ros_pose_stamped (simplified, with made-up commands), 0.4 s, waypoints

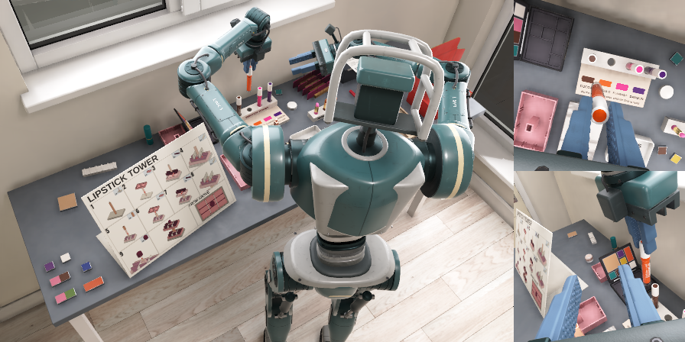R 527 97 346, -10 95 -29, 99 10 0, 38. L 589 235 286, 14 9 -99, 52 -85 -1, 16. Base. Camera -660 281 1366, 60 -4 -80, -3 -100 2
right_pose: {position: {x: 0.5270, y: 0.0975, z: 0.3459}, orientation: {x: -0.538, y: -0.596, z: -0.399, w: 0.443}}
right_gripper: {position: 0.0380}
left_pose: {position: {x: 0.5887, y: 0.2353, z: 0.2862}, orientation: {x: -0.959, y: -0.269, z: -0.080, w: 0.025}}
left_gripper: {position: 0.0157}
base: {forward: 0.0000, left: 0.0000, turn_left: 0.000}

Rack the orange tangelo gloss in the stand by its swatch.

right_pose: {position: {x: 0.5263, y: 0.0976, z: 0.3464}, orientation: {x: -0.537, y: -0.596, z: -0.399, w: 0.444}}
left_pose: {position: {x: 0.5881, y: 0.2355, z: 0.2868}, orientation: {x: -0.959, y: -0.270, z: -0.081, w: 0.025}}
left_gripper: {position: 0.0000}
base: {forward: 0.0014, left: -0.0027, turn_left: 0.001}
